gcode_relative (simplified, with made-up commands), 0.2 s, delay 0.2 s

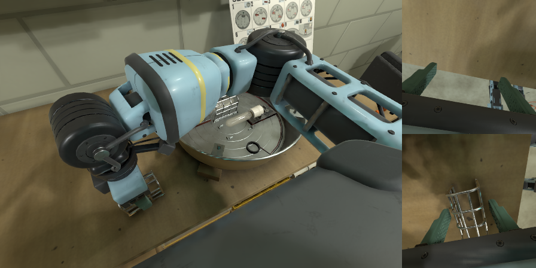R 372 34 48, 1 0 -100, -99 -14 -1, 68. L 342 412 149, 0 -1 -100, 0 -100 1, 110. Base. Head -26 52. Camera 193 -33 412, 56 -27 -78, -43 -90 0

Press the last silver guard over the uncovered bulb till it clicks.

T1 G91 G1 X0.2 Y0.3 Z-3.7
